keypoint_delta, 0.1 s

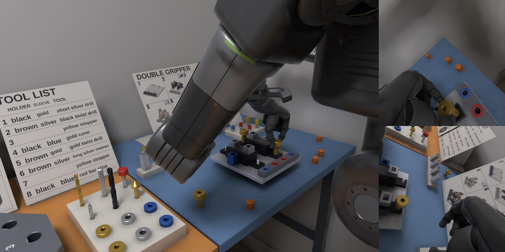R 189 274 916, 0 100 0, -97 0 -23, 21, tips 15 22 124, 15 73 125, 6 44 74, -10 40 66, -22 39 60. L 235 335 727, 0 100 0, -83 0 -56, 10, tips 20 -29 124, 15 -64 125, 6 -45 63, -10 -43 56, -22 -42 51. Base. Camera 425, -2 36 93, 100 4 0

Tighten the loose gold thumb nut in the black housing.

R500500500496500499504500501t500500500i500500500m500500500r500500500l500500500 L502499499509500507493500494t495459480i509543475m500500500r500500500l500500500 B500500500
